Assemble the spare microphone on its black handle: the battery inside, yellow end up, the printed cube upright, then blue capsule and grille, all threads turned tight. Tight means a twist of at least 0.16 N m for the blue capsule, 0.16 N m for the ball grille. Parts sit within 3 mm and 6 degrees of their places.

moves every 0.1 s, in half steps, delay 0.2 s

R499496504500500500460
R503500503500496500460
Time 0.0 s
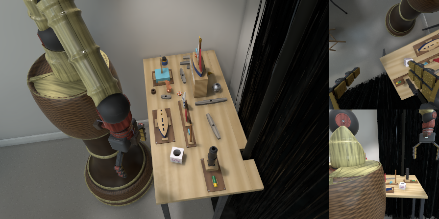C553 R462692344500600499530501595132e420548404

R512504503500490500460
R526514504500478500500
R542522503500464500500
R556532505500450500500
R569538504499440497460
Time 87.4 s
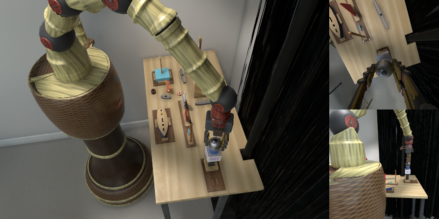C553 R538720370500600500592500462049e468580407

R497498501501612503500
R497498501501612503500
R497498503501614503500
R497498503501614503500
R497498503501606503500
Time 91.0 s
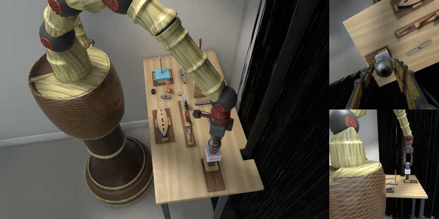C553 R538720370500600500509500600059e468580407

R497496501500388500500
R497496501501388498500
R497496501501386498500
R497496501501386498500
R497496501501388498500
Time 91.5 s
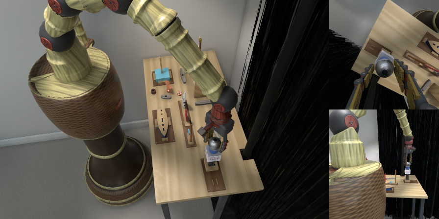C553 R538720370500600500422500563059e468580407

R497498501501388498500
R498498499501388498500
R497496501501386498500
R497496501501386498500
R497496501499394497500
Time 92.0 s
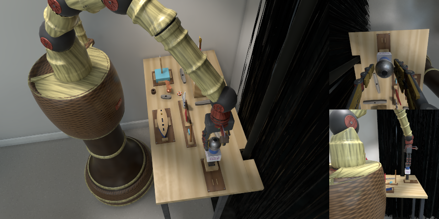C553 R538720370500600501405500469059e468581407

R497498501498432499500
R497496501500472500500
hold
hold
hold
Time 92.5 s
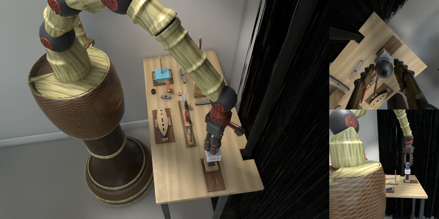C553 R538720370500600500440500420059e468580407

R497498501500502500460
R497498501500500500460
R497496501500500500460
R497496501
hold
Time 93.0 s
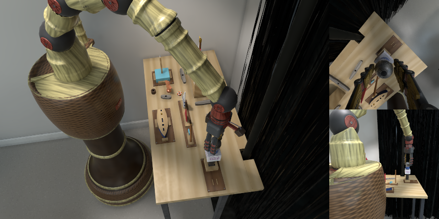C553 R538720370500600500440500420059e468581407

R497496501500500500460
R497496501500500500490
R497498501500500500490
R497498501500500500490
hold
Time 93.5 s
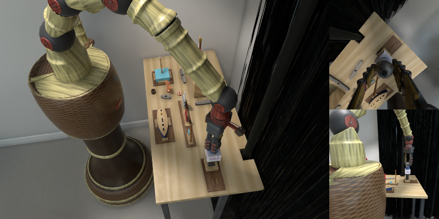C553 R538720370500600500439500420049e468581407

R497498501500524500500
R497498501500566500500
R497498501500600500500
R497500501499612502500
R497500501499612502500
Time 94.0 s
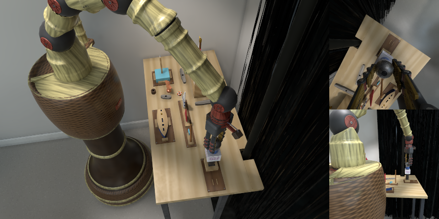C553 R538720370500600500414500449049e468580407

R497500501499612502500
R497500501499614502500
R497500501499614502500
R497500503499614502500
R497500503499614502500
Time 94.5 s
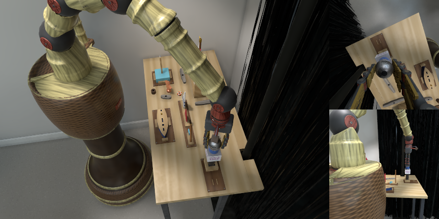C553 R538720370500600500411500545049e468581407

R497500501499614502500
R497500501499612502500
R497500501500612500500
R497500501500614500500
R497500501502614501500
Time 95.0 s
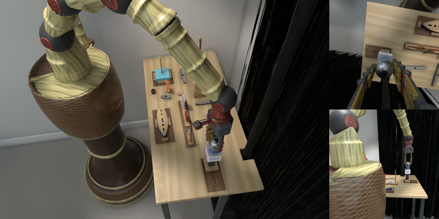C553 R538720370500600499488501599049e468580407

R497500501502614501500
R497502501502614501500
R497502501500614500500
R497502501500612500500
R497502501500612500500
